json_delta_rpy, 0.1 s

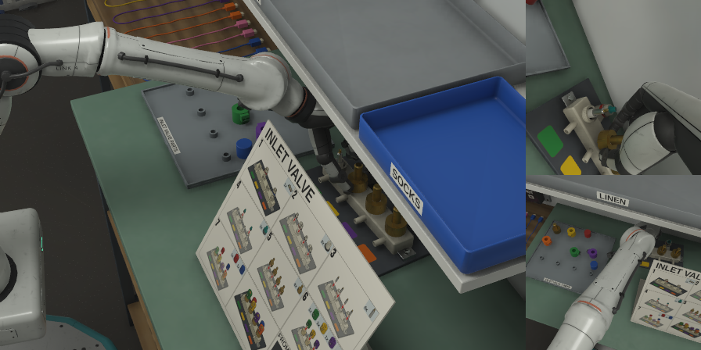R 803 -36 63, 23 -40 -89, 89 45 2, 16, tips 21 39 177, 21 90 178, 9 62 96, -14 57 85, -30 57 77. Base. Camera 407 -1131 1130, 14 72 -68, 98 -22 -3

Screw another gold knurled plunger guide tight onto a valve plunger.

{"arm": {"position": {"x": 0.3, "y": -0.6, "z": 0.0}, "rotation": {"roll": -0.2, "pitch": 0.1, "yaw": -3.8}, "grip": 0.01, "middle": {"middle_x": 0.0, "middle_y": 0.0, "middle_z": -1.3}, "ring": {"ring_x": -0.9, "ring_y": 0.3, "ring_z": -1.1}}}
